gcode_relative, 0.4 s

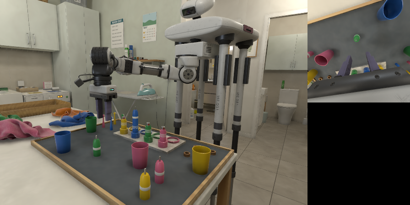R 789 45 158, -1 1 -100, 15 -99 -1, 43. Base. Camera 1090 669 333, -65 -74 -17, -75 66 2

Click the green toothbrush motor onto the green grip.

G91 G1 X30.6 Y5.6 Z-36.3 A-0.4 B0.3 C0.0 S42.6
